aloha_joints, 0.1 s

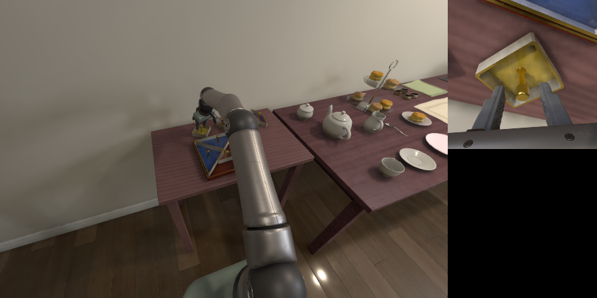R joints 12 63 18 48 -7 53 -31, 811 -23 51, 31 16 -94, -47 88 0, 42. Torso joints 435. Camera 10 123 669, 67 -23 -70, -33 -94 0
[0.210, 1.108, 0.322, 0.830, -0.114, 0.928, -0.544, 0.38, 0.435]

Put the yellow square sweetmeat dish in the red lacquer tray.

[0.210, 1.113, 0.321, 0.831, -0.114, 0.922, -0.545, 0.01, 0.435]
